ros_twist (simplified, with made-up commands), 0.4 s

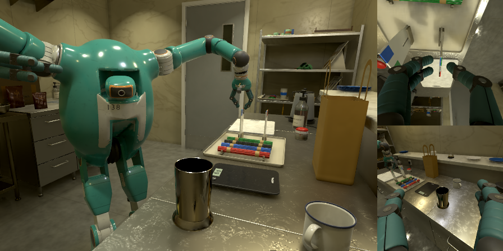R 506 -297 351, 39 91 -15, 92 -39 -1, 126, tips 0 -75 146, 12 74 147, -12 74 147. L 257 562 188, -19 34 -92, -87 -49 0, 23, tips 0 20 146, 12 -20 147, -12 -20 147. Base. Camera 1012 -350 350, -77 59 -23, 61 80 1

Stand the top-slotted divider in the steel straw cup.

right_twist: {linear: {x: 0.000, y: 0.000, z: 0.000}, angular: {x: 0.00, y: 0.00, z: 0.00}}
right_gripper: {position: 0.126}
right_thumb: {thumb_x: 0.000, thumb_y: 0.000, thumb_z: 0.000}
right_index: {index_x: 0.000, index_y: 0.000, index_z: 0.000}
right_middle: {middle_x: 0.000, middle_y: 0.000, middle_z: 0.000}
left_twist: {linear: {x: -0.014, y: 0.018, z: -0.084}, angular: {x: 0.00, y: 0.00, z: 0.00}}
left_gripper: {position: 0.013}
left_thumb: {thumb_x: 0.000, thumb_y: 0.000, thumb_z: 0.001}
left_index: {index_x: 0.000, index_y: 0.001, index_z: 0.002}
left_middle: {middle_x: 0.000, middle_y: 0.001, middle_z: 0.002}
cmd_vel: {linear: {x: 0.000, y: 0.000}, angular: {z: 0.000}}
